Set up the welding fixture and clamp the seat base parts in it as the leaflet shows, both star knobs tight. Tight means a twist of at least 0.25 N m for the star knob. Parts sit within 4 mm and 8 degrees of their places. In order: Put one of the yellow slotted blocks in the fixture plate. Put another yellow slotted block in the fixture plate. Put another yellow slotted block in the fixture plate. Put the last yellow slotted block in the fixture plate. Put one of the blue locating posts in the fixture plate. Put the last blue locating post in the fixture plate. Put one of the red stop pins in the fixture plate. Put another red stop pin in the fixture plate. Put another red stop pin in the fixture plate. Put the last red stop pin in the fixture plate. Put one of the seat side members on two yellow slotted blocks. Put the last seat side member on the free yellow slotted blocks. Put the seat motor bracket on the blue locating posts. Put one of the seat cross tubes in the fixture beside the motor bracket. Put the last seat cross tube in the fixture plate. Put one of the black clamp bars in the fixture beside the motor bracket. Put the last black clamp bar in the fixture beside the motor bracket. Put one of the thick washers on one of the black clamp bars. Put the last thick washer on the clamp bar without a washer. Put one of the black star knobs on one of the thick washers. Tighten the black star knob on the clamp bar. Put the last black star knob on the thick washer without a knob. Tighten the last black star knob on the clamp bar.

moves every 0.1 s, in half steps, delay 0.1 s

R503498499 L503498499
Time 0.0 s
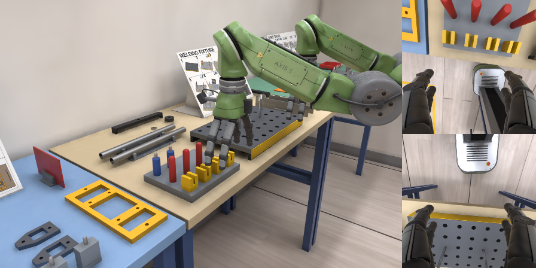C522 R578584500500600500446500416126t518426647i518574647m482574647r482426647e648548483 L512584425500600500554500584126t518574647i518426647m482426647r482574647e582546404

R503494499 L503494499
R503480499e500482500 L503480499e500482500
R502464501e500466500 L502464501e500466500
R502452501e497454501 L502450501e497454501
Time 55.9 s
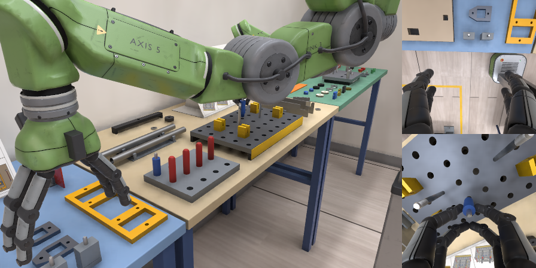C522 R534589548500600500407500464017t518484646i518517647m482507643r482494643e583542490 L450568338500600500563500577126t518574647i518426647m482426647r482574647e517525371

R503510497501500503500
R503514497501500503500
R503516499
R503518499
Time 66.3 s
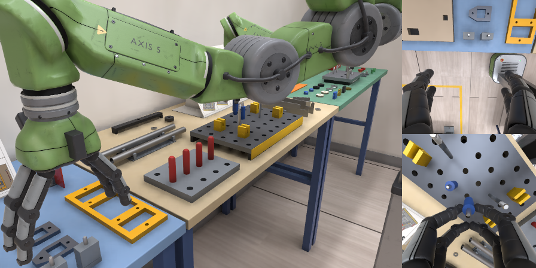C522 R523584533500600499509499400017t518484647i518516647m482507643r482494643e581536484 L450568338500600500563500577126t518574647i518426647m482426647r482574647e517525371

R504524502
R503510499
R503504499
hold
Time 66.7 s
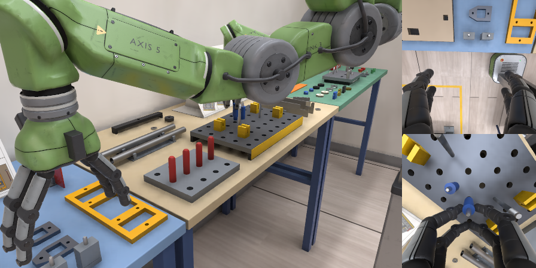C522 R523589533500600500510500400017t518484647i518516647m482507643r482494643e582538484 L450568338500600500563500577126t518574647i518426647m482426647r482574647e517525371

hold
hold
R500502500
R501508498
R503512499
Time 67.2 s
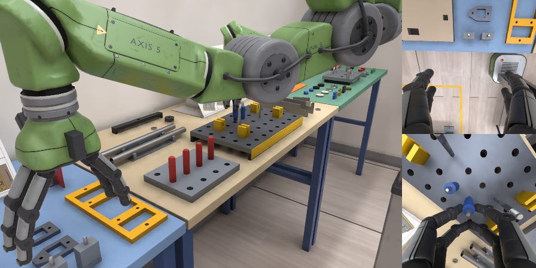C522 R523590533500600501510501400017t518484647i518516647m482507643r482494643e581538484 L450568338500600500563500577126t518574647i518426647m482426647r482574647e517525371

R503514499
R503516499
R503514499
hold
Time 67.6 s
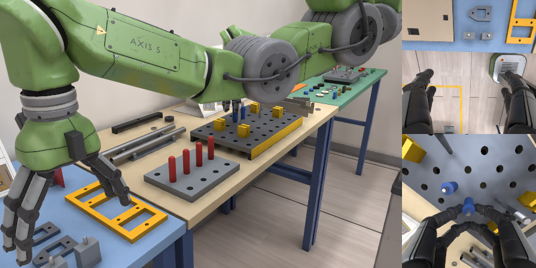C522 R523593533500600500510500400017t518484647i518516647m482507643r482494643e582539484 L450568338500600500563500577126t518574647i518426647m482426647r482574647e517525371

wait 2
Rt500505498i500493497m500498499r500501499
Rt500499500i500499500m500499500r500501500
Ri500501500m500501500r500499500
Rt500498500i500502500m500502500r500498500
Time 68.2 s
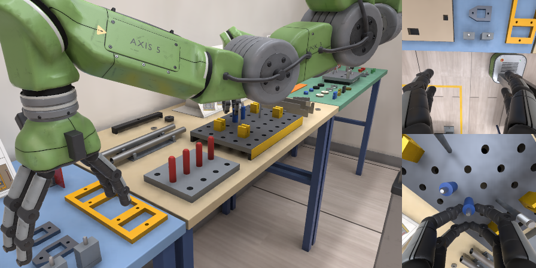C522 R523594533500600500510500400018t518483647i518517647m482507643r482493643e582540484 L450568338500600500563500577126t518574647i518426647m482426647r482574647e517525371

Rt500498500i500502500m500503500r500497500
Rt500498500i500503500m500503500r500497500
Rt500496500i500504500m500509502r500491502
Rt500498500m500510503r500490503
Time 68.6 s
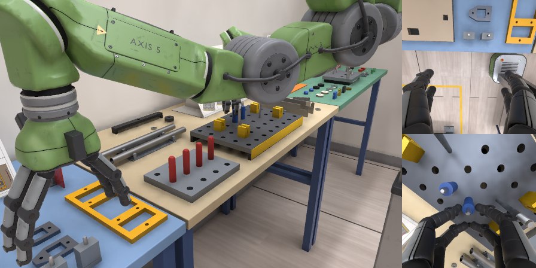C522 R523594533500600501510501400024t518480647i518520647m482510643r482490643e582540484 L450568338500600500563500577126t518574647i518426647m482426647r482574647e517525371

Rm500509503r500490503
Rm500506502
Rr500496501
Rm500502500
R502488501
